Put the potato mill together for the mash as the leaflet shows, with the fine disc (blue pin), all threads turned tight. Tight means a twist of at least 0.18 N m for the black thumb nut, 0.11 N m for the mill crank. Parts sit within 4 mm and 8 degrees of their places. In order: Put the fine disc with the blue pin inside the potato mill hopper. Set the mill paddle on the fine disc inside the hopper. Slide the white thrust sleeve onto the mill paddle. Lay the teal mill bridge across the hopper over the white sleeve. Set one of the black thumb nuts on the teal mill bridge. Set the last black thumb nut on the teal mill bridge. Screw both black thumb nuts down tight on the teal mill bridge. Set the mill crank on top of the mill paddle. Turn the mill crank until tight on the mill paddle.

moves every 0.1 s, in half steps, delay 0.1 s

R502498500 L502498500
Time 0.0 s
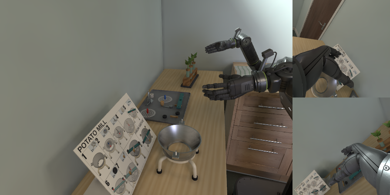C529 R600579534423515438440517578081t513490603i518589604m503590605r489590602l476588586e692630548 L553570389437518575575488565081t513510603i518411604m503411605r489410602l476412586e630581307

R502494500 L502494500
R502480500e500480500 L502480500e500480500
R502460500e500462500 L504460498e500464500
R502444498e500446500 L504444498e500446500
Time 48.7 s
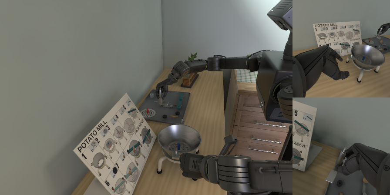C529 R513630475482590461408500540008t513524604i513552606m506538552r492536547l482535543e603603529 L529620350522576561594500467023t513486604i513436605m505464562r492466556l483467550e612573297

R528458355500478500500e443484449
R528458355500478500500e442478445
R528458355500478500500e439462441
R528460353498478500500e438452435
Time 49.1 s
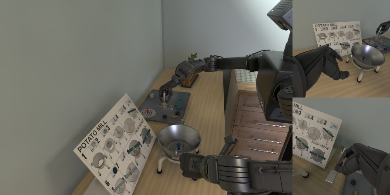C529 R517624452487590459404500530008t513524604i513552606m506538552r492536547l482535543e594600521 L529620350522576561594500467023t513486604i513436605m505464562r492466556l483467550e612573297

R528464353500478500500e440442431
R530470353500480500500e443446425
R530476353500480500500e446444418
R530484353500482500500e448448407
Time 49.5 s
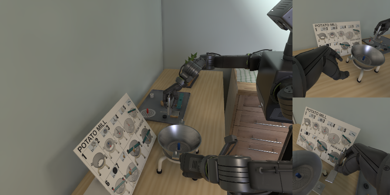C529 R521619429491590458402500519008t513524604i513552606m506538552r492536547l482535543e585591510 L529620350522576561594500467023t513486604i513436605m505464562r492466556l483467550e612573297

R528492353498484500500e452466399
R527506360498486500500e458484396
R527522370498486500500 Le496496501
R520550405
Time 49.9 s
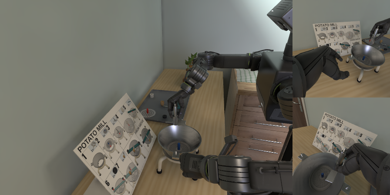C529 R525620407495590457401500511008t513524604i513552606m506538552r492536547l482535543e578587495 L529620350522576561594500467023t513486604i513436605m505464562r492466556l483467550e612574297

R514570441
R508576474500496502500
R507566491
R504542499
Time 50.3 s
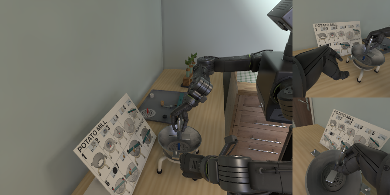C529 R526630400496590457400500508008t513524604i513552606m506538552r492536547l482535543e577593489 L529620350522576561594500467023t513486604i513436605m505464562r492466556l483467550e612573297

R504522501
hold
R502502502
hold
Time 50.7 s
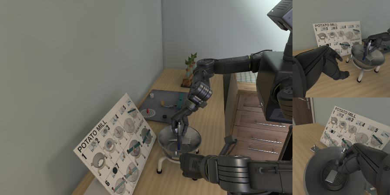C529 R526633400496590457400499507008t513524604i513552606m506538552r492536547l482535543e577595489 L529620350522576561594500467023t513486604i513436605m505464562r492466556l483467550e612573297

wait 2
R501500504
R501504506502500502500
R501508506
R501510504
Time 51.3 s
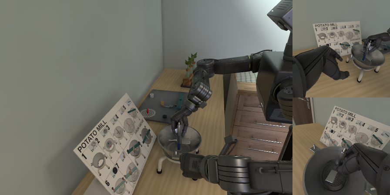C529 R526634400496591458400499507008t513524604i513552606m506538552r492536547l482535543e577595489 L529620350522576561594500467023t513486604i513436605m505464562r492466556l483467550e612573297

R502510502502500502500
R502510502
R502510502
R502510502
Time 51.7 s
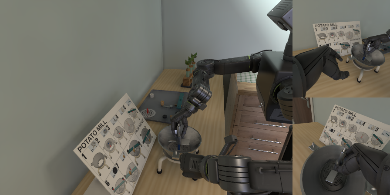C529 R526636400495591459400498507008t513524604i513552606m506538552r492536547l482535543e577596489 L529620350522576561594500467023t513486604i513436605m505464562r492466556l483467550e612573297

R502510502
R504510501
R504512501
R504514501
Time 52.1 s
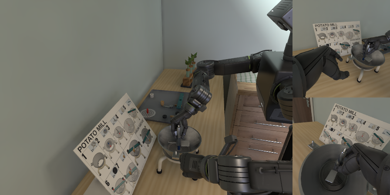C529 R526638400495591459400498507008t513524604i513552606m506538552r492536547l482535543e577597489 L529620350522576561594500467023t513486604i513436605m505464562r492466556l483467550e612573297

R502514502
R502514502
R502512502
R504512501
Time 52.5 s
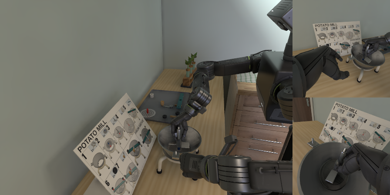C529 R526640400495591459400498507008t513524604i513552606m506538552r492536547l482535543e578599489 L529620350522576561594500467023t513486604i513436605m505464562r492466556l483467550e612573297

R504512501
R504512501
R504512501
R504512501
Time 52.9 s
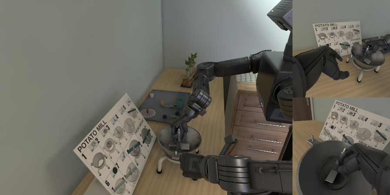C529 R526642400495591459400498507008t513524604i513552606m506538552r492536547l482535543e578600489 L529620350522576561594500467023t513486604i513436605m505464562r492466556l483467550e612573297

R504510501
R502508502
R502506502
hold
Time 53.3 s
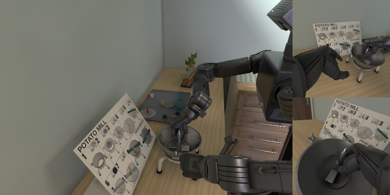C529 R526644400495591459400498507008t513524604i513552606m506538552r492536547l482535543e578601488 L529620350522576561594500467023t513486604i513436605m505464562r492466556l483467550e612573297

hold
hold
Rt502510497i502489496
Rt501500500i500499500
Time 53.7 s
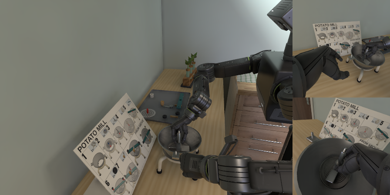C529 R526645400495591459400498507010t514523604i513553606m506538552r492536547l482535543e578601488 L529620350522576561594500467023t513486604i513436605m505464562r492466556l483467550e612573297

Rt500499500i500501500
Rt500499500i500502500
Rt500499500i500502500
Rt500498500i500502500
Rt500492500i500508500m500499504r500500502l500500502
Rt499494500m500499505r500499503l500499503
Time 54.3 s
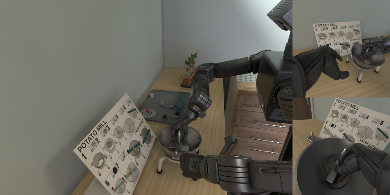C529 R526645400495591459400498507016t513519604i513557606m506537553r492536548l482535543e578601488 L529620350522576561594500467023t513486604i513436605m505464562r492466556l483467550e612573297

Rt499497500m500500505r500498506l501498505
Rt500501500m499500505l500499503
Rt500501500i500500499m499500505r500500503l500500503
Rr500500502l500500502
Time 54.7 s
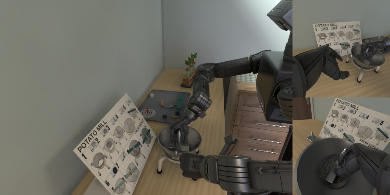C529 R526645400495591459400498507021t513516604i513562606m505536560r492534553l482533548e578601488 L529620350522576561594500467023t513486604i513436605m505464562r492466556l483467550e612573297

R504486499m500500502r500500502e498488498
R504462501l500500501e496476503
R502432502l500500501e492456501
R503402506e493444507
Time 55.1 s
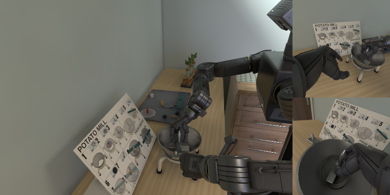C529 R526641400495591459400498508021t513516604i513562605m505536562r492534555l482533549e578598489 L529620350522576561594500467023t513486604i513436605m505464562r492466556l483467550e612573297

R501400528498506500500t500498500i500502500e498442523
R498420569496516503500
R495456612494526503500
R492488643495532505500
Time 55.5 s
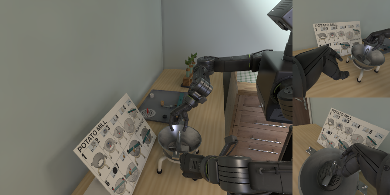C529 R525628408492590458401497514023t513515604i513564605m505536562r492534555l482533550e578591495 L529620350522576561594500467023t513486604i513436605m505464562r492466556l483467550e612573297

R491514660493536505500e549518609
R492528666493538505500i499500500e559524612
R490532668493538505500e564522605
R492534670495538505500e572524601
